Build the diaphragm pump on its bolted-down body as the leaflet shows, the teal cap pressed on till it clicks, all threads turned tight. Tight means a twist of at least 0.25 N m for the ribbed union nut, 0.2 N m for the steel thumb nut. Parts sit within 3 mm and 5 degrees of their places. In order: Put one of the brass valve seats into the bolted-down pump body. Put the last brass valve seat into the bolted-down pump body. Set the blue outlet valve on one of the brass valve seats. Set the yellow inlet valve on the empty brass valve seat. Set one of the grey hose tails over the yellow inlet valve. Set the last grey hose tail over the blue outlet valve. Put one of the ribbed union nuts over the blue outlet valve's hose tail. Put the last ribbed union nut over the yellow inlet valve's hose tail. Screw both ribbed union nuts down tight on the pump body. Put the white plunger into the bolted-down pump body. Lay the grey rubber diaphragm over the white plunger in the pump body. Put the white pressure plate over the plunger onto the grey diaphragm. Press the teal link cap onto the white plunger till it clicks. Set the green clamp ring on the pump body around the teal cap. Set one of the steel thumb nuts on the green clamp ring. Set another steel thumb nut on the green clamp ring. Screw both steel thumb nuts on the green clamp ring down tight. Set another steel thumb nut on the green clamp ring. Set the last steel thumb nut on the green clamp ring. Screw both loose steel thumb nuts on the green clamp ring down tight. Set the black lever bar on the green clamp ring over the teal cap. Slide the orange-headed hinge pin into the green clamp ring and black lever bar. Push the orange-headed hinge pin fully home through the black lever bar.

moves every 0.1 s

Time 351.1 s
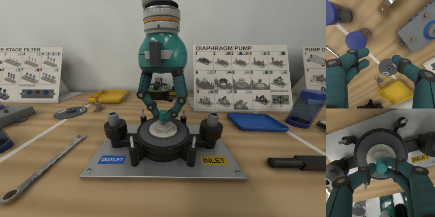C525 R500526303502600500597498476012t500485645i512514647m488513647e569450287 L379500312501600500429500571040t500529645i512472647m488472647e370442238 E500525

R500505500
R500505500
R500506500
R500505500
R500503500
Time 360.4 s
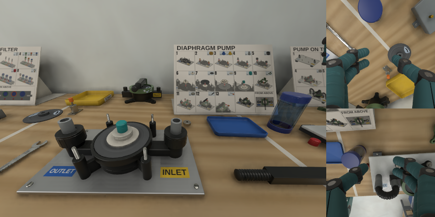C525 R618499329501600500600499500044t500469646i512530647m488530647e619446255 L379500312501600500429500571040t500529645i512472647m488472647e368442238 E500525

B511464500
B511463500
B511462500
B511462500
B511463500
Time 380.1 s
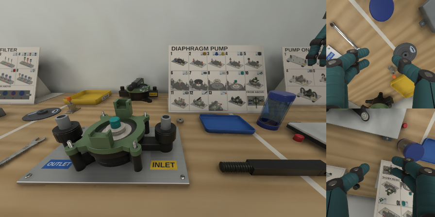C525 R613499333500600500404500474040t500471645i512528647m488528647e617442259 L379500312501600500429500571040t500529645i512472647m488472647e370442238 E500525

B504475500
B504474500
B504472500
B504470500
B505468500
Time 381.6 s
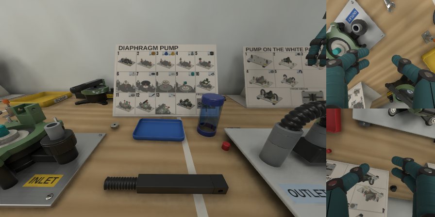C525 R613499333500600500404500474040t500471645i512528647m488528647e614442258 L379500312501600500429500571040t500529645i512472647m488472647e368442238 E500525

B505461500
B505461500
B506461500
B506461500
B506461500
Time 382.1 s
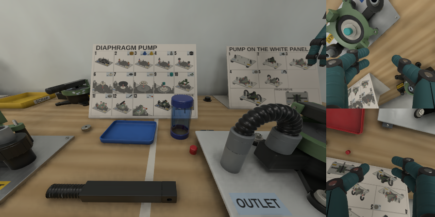C525 R613499333500600500404500474040t500471645i512528647m488528647e614442258 L379500312501600500429500571040t500529645i512472647m488472647e368442238 E500525

B505461500
B505462500
B505464500
B505465500
B505466500
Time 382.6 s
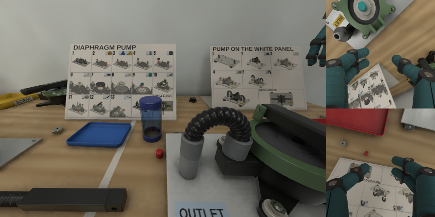C525 R613499333500600500404500474040t500471645i512528647m488528647e615442258 L379500312501600500429500571040t500529645i512472647m488472647e368442238 E500525

B505467499
B505468499
B504469500
B504471500
B504472500
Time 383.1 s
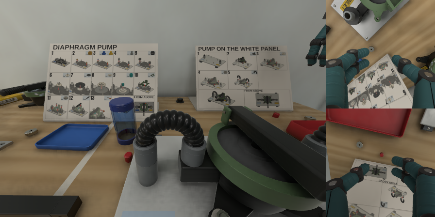C525 R613499333500600500404500474040t500471645i512528647m488528647e616442259 L379500312500600500429500571040t500529645i512472647m488472647e370442238 E500525

B504475500
B503477500
B503478500
B503480500
B503482500
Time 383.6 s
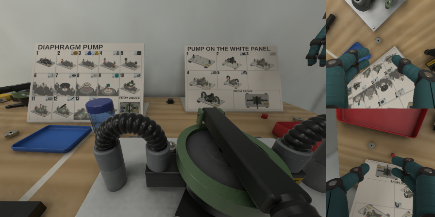C525 R613499333500600500404500474040t500471645i512528647m488528647e616442259 L379500312500600500429500571040t500529645i512472647m488472647e370442239 E500525

B502485500
B502487500
B502489500
B501491500
B501493500
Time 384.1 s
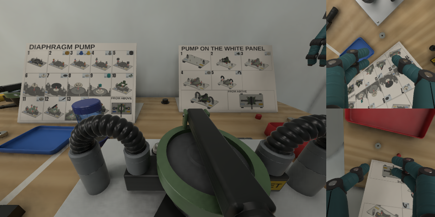C525 R613499333500600500404500474040t500471645i512528647m488528647e616442259 L379500312500600500429500571040t500529645i512472647m488472647e370442238 E500525

B501495500
hold
hold
hold
R501516500 L496516500i500501500m500501500
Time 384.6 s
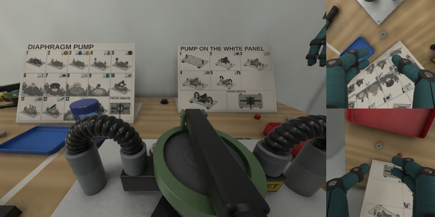C525 R613500333500600500404500474040t500471645i512528647m488528647e617442259 L379501313501600500429500571040t500529645i512472647m488472647e370442239 E500525

R503535501 L494534500
R504549502 L493548501
R503554503 L493553501500499500500
R502553501 L494553500
R502548500501499501500 L497548500
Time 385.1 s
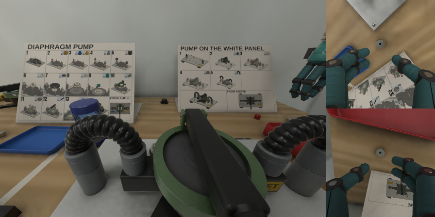C525 R615527334500600500404500473040t500471645i512528647m488528647e618452261 L375527313500600499429501570040t500529645i512473647m488472647e369449241 E500525

R501538500 L499539499
R500528500500500500500 L500527500
R500514500 L500513500
hold
L500500500
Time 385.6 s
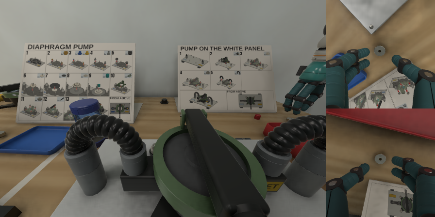C525 R615537334500600500404500473040t500471645i512528647m488528647e618458263 L375537313500600500429500570040t500529645i512473647m488472647e369453243 E500525

L500500500
R500502500i500499500m500499500 L500502500
R501511501t500504499i500496499m500497499 L500510501t500496499i500503499m500503499
R502520501t500502500i500498500m500498500 L501519501t500498500i500501500m500502500
R501522501t500503499i500497499m500497499 L501521500t500497500i500502500m500502500
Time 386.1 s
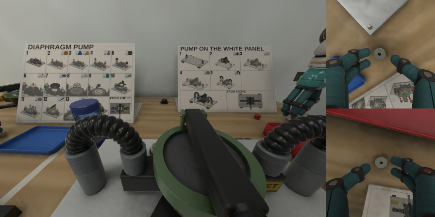C525 R616543334500600500404500473035t500473645i512525647m488526646e617460263 L376543313500600500429501570036t500527645i512474646m488474646e370455244 E500525

R500517501t500500501i500501500m500500501 L500517500501500501500t500501500i500499500m500499500
R500510500 L499510500t500501500i500500501m500500501
R500503500i500501500m500501500 L500504500500501500500t500501500i500499500
L500502500i500501500
R500500500 L501502500500500500500i500501500
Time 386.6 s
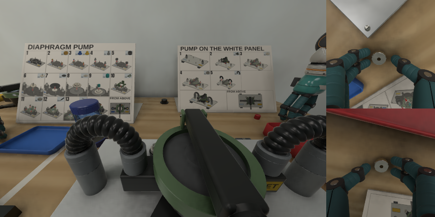C525 R616546334500600500404500473036t500473646i512526647m488526646e616463264 L375547313500600500429499571037t500527645i512474647m488474647e370457245 E500525

R500501500 Lm500500499
Rt500505499i500496500m500496500 L500501500t500497500i500504500m500505499
R500501500t500506499i500495500 Lt500496501i500505500m500506500
Rt500506500m500496500 Lt500496500i500505500m500505500
Rt500505500i500495500m500496500 Lt500495500i500505500m500505500
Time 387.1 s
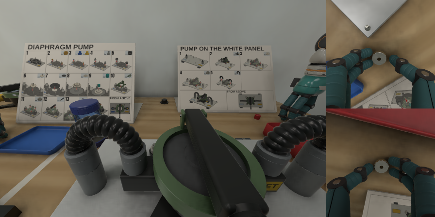C525 R616547334500600500404500473027t500478645i512522646m488523646e616463264 L375547313499600500429499571029t500524646i512478647m488479647e370457246 E500525

Rt500504500i500495500m500496500 L500501500t500495500i500505500m500505500
Rt500505500i500495500m500496500 Lt500495500i500505500m500505500
Rt500505500i500495500m500496500 Lt500495500i500505500m500505500
R500500500t500499500i500495500m500496500 Lt500495500i500505500m500505500
Rt500502499i500498499m500499499 Lt500499500i500502500m500502500
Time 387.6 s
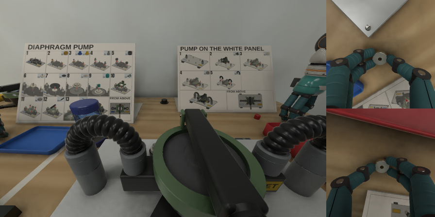C525 R616547334500600500404500473019t500482646i512517647m488519647e616463265 L376547313499600500429500571019t500518646i512482647m488484647e370457246 E500525

R500501500t500505498i500497499m500497499 Lt500497499i500503499m500503499
Rt500510496i500496498m500496498 Lt500494497i500505498m500505498
R500501500i500495498m500495499 Lt500491496i500507497m500507497
R500502500t500509497i500494498m500494498
Lt500491497i500507498
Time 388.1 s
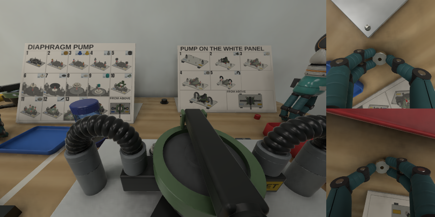C525 R616547334500600500404500473017t500483645i512516646m488518646e616463264 L376547313500600500429499571016t500517645i512483646m488485646e370458246 E500525

hold
Lm500507498
hold
L500501500
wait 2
R500483500 L500483500
R499464500500499500500 L499464500
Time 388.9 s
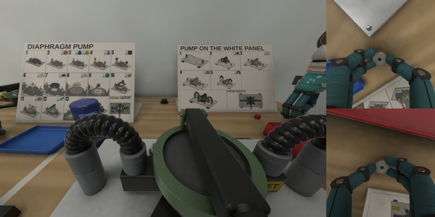C525 R616542334500600500404500473017t500483645i512516646m488518646e617462264 L376542313499600500429500571016t500517645i512483646m488485647e370456245 E500525

R500447501501493500500 L499447501
R499443499500484499500 L500442499
R493441499499474499500 L500439500500501500500
R484444498499467500500 L502440500
R467460496499464500500 L515447498499501500500
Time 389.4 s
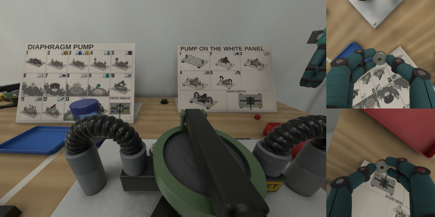C525 R611512333500600501424501435017t500483645i512516646m488518646e618449260 L377511312500600501430499571016t500517645i512483646m488485647e369447238 E500525

R450476494499464500500 L531456495
R442488493500466500500 L546474492e504489501
R439492492500468500500 L556489490e505490504
R439494492499468500500e487492511 L561497489499501499500
R440495492499468500500e484493514 L560500489
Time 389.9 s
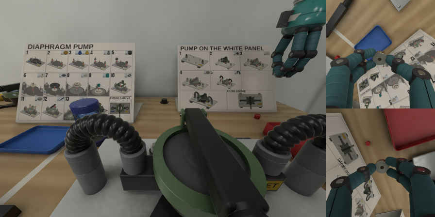C525 R579506329501600500479500402017t500483645i512516646m488518646e614444263 L405500308500600500431500572016t500517645i512483646m488485647e371441240 E500525

R438493492500469500500e481495515 L560499489500501499500
R438494491500469500500e478497517 L561499488
R439495491500468501500e475497519 L561499488
R440497491499468501500e472498520 L560501489
R439495492499469500500 L560499489499501499500
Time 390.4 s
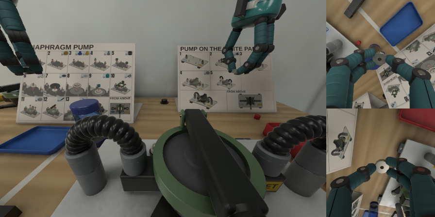C525 R545503324501600500539500408017t500483645i512516646m488518646e601442272 L438500302500600500431500573016t500517645i512483646m488485647e380438253 E500525

R439493492500469500500 L560498489
R441495491500469501500 L560500489
R445495492500471501500 L560500488500501500500
R454495493500476500500 L559499489
R465497494500482500500 L555499490
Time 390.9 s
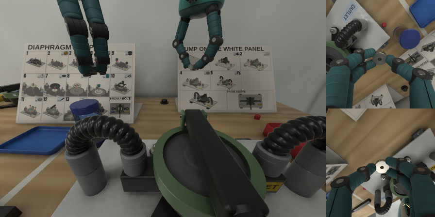C525 R516500319501600500580499440017t500483645i512516646m488518646e581442282 L471500297499600500432499574016t500517645i512483646m488485647e400435270 E500525

R482499497500491501500 L545499491e536494517
R494500499500497501500 L535499493e528494512
L519500497e515498506
L506501499e504501502
Le499499499
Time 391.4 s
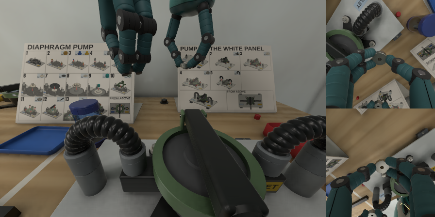C525 R513500319500600500583500445017t500483645i512516646m488518646e578442283 L484500294500600501432499574016t500517645i512483646m488485647e412433275 E500525

R500501500
hold
B500501500
B500503500
B499505500
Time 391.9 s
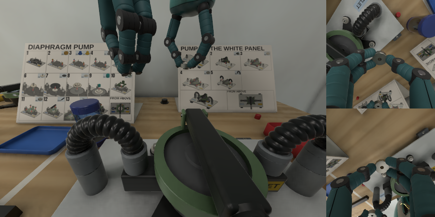C525 R513500319500600500583500444017t500483645i512516646m488518646e578442283 L484500294500600500432500574016t500517645i512483646m488485647e412433276 E500525

B499507500
B499509500
B499511500
B498514500
B498516500
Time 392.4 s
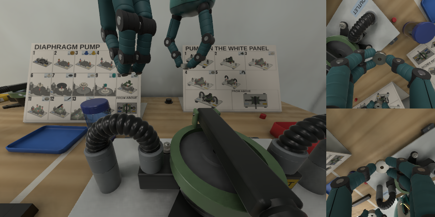C525 R513500319500600500583500444017t500483645i512516646m488518646e578442283 L484500294500600500432500574016t500517645i512483646m488485647e413433276 E500525

B498517500
B498519500
B497521500
B497523500
B497524501
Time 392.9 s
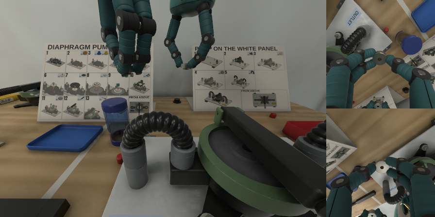C525 R513500319500600500583500444017t500483645i512516646m488518646e579442283 L484500294500600500432500574016t500517645i512483646m488485647e413433276 E500525

B497526501
B497527500
B496529500
B496530500
B496532500
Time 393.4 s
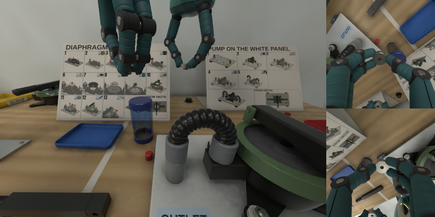C525 R513500319500600500583500444017t500483645i512516646m488518646e579442283 L484500294500600500432500574016t500517645i512483646m488485647e414433276 E500525

B496533500
B496534500
B496535500
B495536500
B495537501
